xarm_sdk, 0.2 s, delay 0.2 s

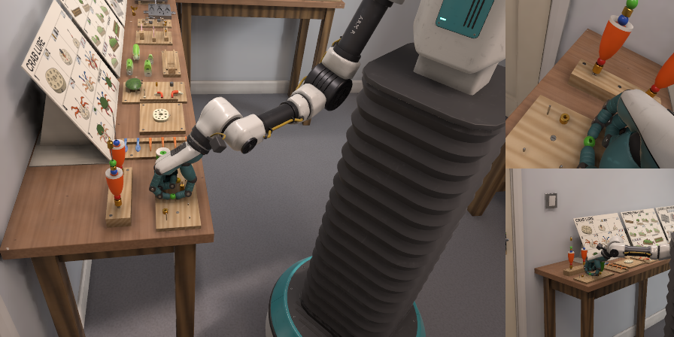R 514 -331 10, 19 19 -96, 81 -58 4, 3, tips 18 33 106, 18 58 108, 7 44 67, -10 41 60, -21 40 55. Base. Camera 949 247 691, -61 -49 -62, -69 72 10
arm.set_servo_cartesian([513.5, -330.7, 10.2, 177.4, -15.0, 54.9])
arm.set_gripper_position(22)
arm.move_thumb(17.9, 33.2, 106.5)
arm.move_index(18.4, 57.9, 107.7)
arm.move_middle(6.6, 43.7, 67.5)
arm.move_ring(-9.7, 40.8, 60.4)
arm.move_little(-21.5, 40.4, 54.5)
base.move(0.0, 0.0, 0.0)

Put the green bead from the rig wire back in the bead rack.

arm.set_servo_cartesian([512.8, -330.3, 4.0, 177.4, -15.0, 54.9])
arm.set_gripper_position(3)
arm.move_thumb(18.2, 35.9, 105.3)
arm.move_index(18.8, 55.1, 106.3)
arm.move_middle(6.5, 43.7, 67.4)
arm.move_ring(-9.8, 40.0, 60.8)
arm.move_little(-21.2, 40.4, 54.5)
base.move(0.2, 0.1, 0.0)
